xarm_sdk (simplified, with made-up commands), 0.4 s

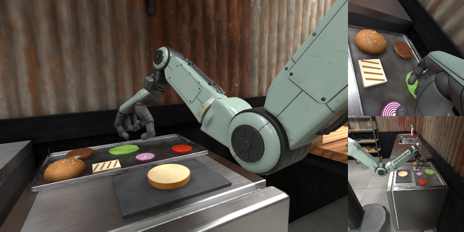R 719 98 72, -2 0 -100, 83 56 -1, 31, tips 22 22 131, 21 92 134, 8 52 90, -14 49 80. Camera 140 284 240, 86 -49 -16, -50 -86 -4
arm.set_servo_cartesian([718.9, 98.1, 72.3, -179.3, -0.7, 124.3])
arm.set_gripper_position(231)
arm.move_thumb(21.5, 21.6, 130.8)
arm.move_index(21.1, 91.6, 133.5)
arm.move_middle(8.1, 52.4, 89.6)
arm.move_ring(-13.6, 48.6, 79.7)

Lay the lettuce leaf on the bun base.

arm.set_servo_cartesian([807.3, 103.5, 74.2, -180.0, 0.2, 122.2])
arm.set_gripper_position(220)
arm.move_thumb(22.0, 22.6, 128.0)
arm.move_index(21.8, 89.6, 130.7)
arm.move_middle(8.2, 52.4, 89.7)
arm.move_ring(-13.5, 48.6, 79.8)
